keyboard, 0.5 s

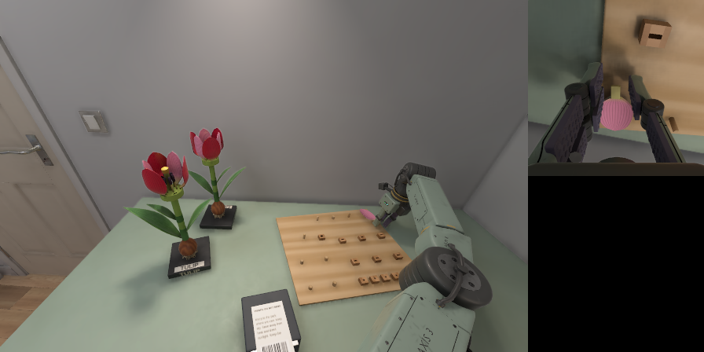R 456 554 567, -5 98 20, -96 0 -26, 26. Base. Head 14 31. Camera 591, 0 52 85, 100 0 0

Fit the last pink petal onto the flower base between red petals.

> x18
